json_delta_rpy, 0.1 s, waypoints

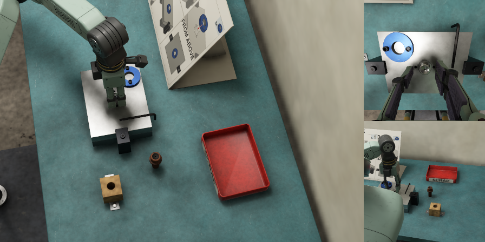R 598 14 91, 0 0 -100, 0 -100 0, 47. Base. Camera 552 -738 1443, 13 42 -90, 98 -21 4

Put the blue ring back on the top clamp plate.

{"arm": {"position": {"x": 8.4, "y": 8.8, "z": 19.0}, "rotation": {"roll": 0.3, "pitch": 0.1, "yaw": -0.1}, "grip": 0.56}, "base": {"forward": 0.5, "left": 0.0, "turn_left": 0.0}}
